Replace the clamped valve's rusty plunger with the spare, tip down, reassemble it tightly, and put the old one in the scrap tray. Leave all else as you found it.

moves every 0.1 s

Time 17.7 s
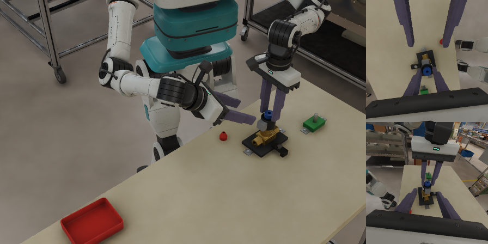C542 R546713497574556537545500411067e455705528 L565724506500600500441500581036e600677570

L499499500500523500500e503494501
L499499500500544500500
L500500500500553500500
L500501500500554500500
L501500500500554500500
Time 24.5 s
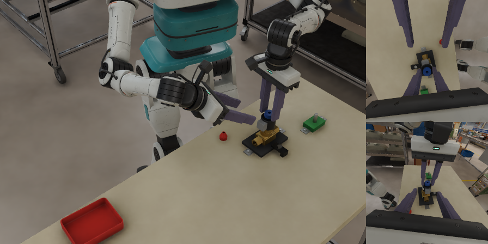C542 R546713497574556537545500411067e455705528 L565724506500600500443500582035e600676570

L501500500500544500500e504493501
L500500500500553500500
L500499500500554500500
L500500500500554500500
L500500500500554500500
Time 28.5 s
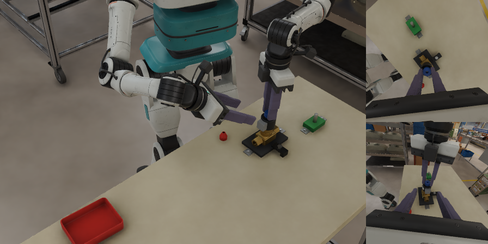C542 R546713497574556537545500411067e455705528 L565724506500600500534499406026e603668570

L500500500500445500500
L500500500500445501500
L500500500500445501500e500502500
L500500500500446500500
L500500500500446500500
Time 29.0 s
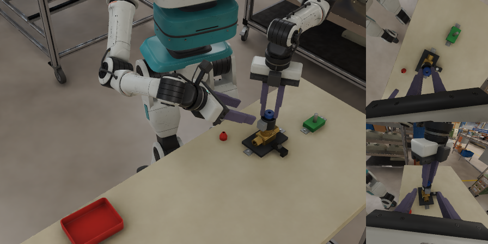C542 R546713497574556537545500411067e455704528 L565724506500600500599500483026e603670570

L500500499500445501500e500502500
L500500499500445501500
L500500500500446500500
L500500500500446500500
L500500500500445501500
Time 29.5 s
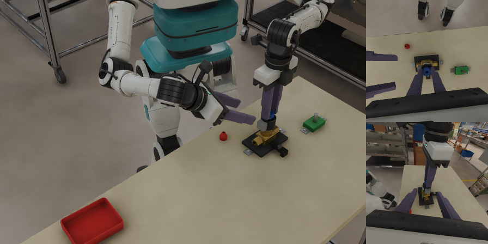C542 R546713497574556537545500411067e455705528 L565724506500600500564500577026e602673570

L501500500500445500500e500503501
L501500500500445500500
L501500500500446500500
L500500500500446500500
L500500500500449500500e500502501
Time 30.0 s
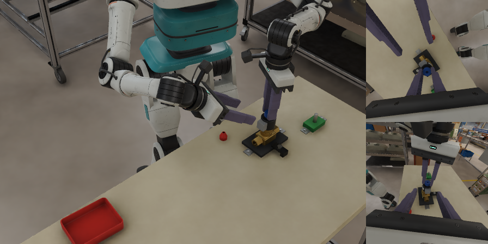C542 R546713497574556537545500411067e455705528 L565724506500600500466500594026e600675570

L500500500499468500500
hold
hold
L501500500500500500500
hold
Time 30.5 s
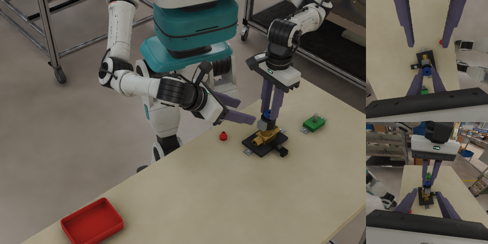C542 R546713497574556537545500411067e455704528 L565724506500600500441499581026e601675570

hold
L501500500500500500510
hold
hold
L500500500
L499500500499504500500
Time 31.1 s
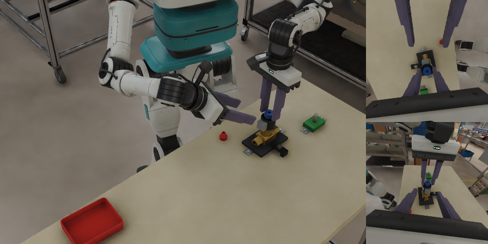C542 R546713497574556537545500411067e455704528 L565724506500600500441500581036e601675570

L499500500499524500500
L500500500500544499500
L500499500500553499500
L500500500500554500500
L500500500500554500500
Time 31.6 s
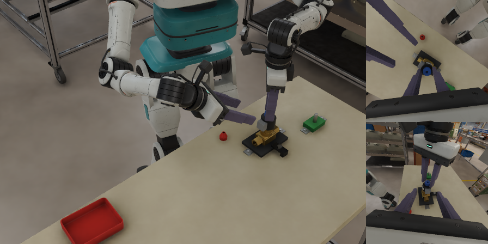C542 R546713497574556537545500411067e455704528 L565724506500600500523500597036e602674570

L500500500500555500500e502492499
L500500500500555500500
L501500500500554500500
L500500500501554500500
L500500500500554500500
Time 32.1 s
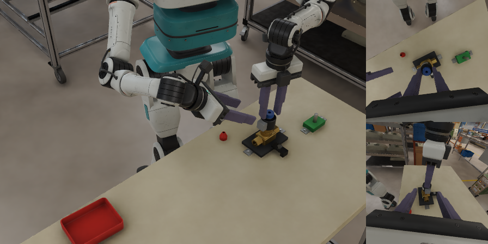C542 R546713497574556537545500411067e455705528 L565724506500600500596500528036e602671570

L499500500500555500500
L500500500500555500500e501495500
L500500500500554500500
L500500500500554500500
L500500500500555500500
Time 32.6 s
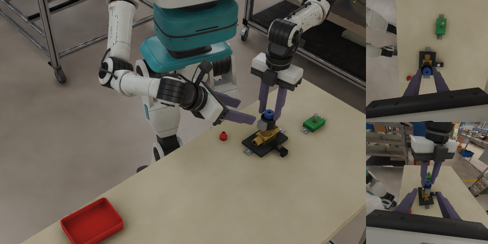C542 R546713497574556537545500411067e455704528 L565724506500600500572500431036e603670570

L500500500500555500500e501494500
L500500500499554500500
L500500500499554500500
L500500500500555500500
L500500499500555500500
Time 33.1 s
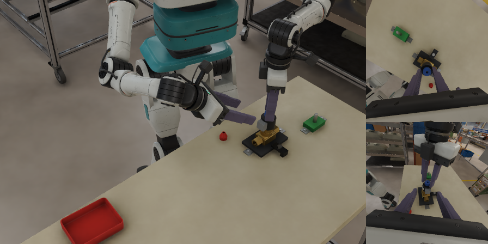C542 R546713497574556537545500411067e455704528 L565724506500600500476500403036e603668570

L500499500500554500500
L500500500500554500500e501496501
L500500500499555500500
L500500500499551500500
L500500500500531500500
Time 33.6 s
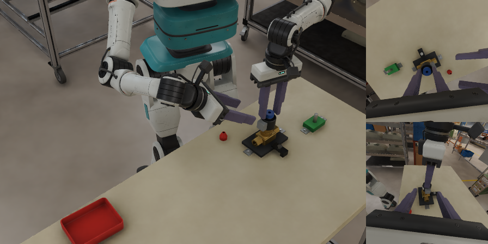C542 R546713497574556537545500411067e455704528 L565724506500600500406500465036e604667570

L500500500500510500500
hold
L501500500500500500480
hold
hold
hold
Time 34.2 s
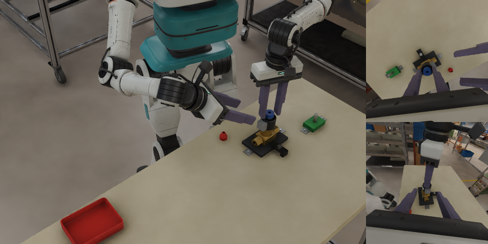C542 R546713497574556537545500411067e455704528 L565724506500600500405500469036e604667570

hold
hold
hold
hold
L500500500500496500500
L500500500500477500500
